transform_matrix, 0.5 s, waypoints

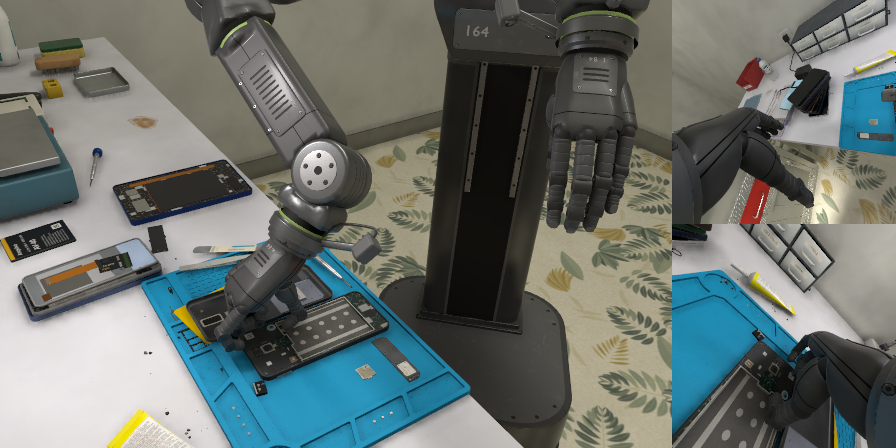R 605 -248 8, 0 0 -100, 72 -70 1, 30, tips 13 10 91, 13 69 91, 6 36 62, -9 34 55, -18 33 50. L 566 28 220, 0 0 -100, -100 0 0, 81, tips 13 10 103, 18 -89 104, 3 -90 105, -11 -90 102, -24 -88 86. Camera 1085 -55 502, -81 -19 -55, -23 97 0
right matrix: 0.698 0.716 0.004 0.605 0.716 -0.698 -0.004 -0.248 0.000 0.006 -1.000 0.008; gripper: 0.030; thumb: 0.013 0.010 0.091; index: 0.013 0.069 0.091; middle: 0.006 0.036 0.062; ring: -0.009 0.034 0.055; little: -0.018 0.033 0.050
left matrix: 0.002 -1.000 -0.002 0.566 -1.000 -0.002 0.001 0.028 -0.001 0.002 -1.000 0.220; gripper: 0.081; thumb: 0.013 0.010 0.103; index: 0.018 -0.089 0.104; middle: 0.003 -0.090 0.105; ring: -0.011 -0.090 0.102; little: -0.024 -0.088 0.086

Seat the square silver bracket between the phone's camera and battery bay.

right matrix: 0.698 0.716 0.004 0.606 0.716 -0.698 -0.004 -0.229 0.000 0.006 -1.000 0.022; gripper: 0.019; thumb: 0.014 0.018 0.091; index: 0.013 0.062 0.091; little: -0.017 0.033 0.050
left matrix: 0.002 -1.000 -0.002 0.566 -1.000 -0.002 0.001 0.027 -0.001 0.002 -1.000 0.220
